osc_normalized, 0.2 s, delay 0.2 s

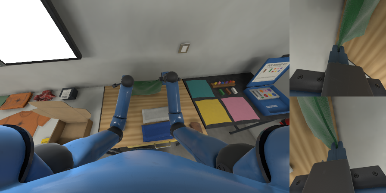R 680 -145 1067, 66 9 -74, 74 10 67, 3. L 638 154 1071, 63 24 -74, -74 -12 -67, 4. Base. Head 0 56. Camera 102 0 1662, 56 0 -83, 0 -100 0

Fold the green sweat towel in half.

[-0.067, -0.004, -0.075, -0.013, 0.013, 0.000, 0.99, -0.068, -0.006, -0.074, 0.000, 0.000, 0.000, 0.98, 0.000, 0.000, 0.000, 0.000, 0.000]
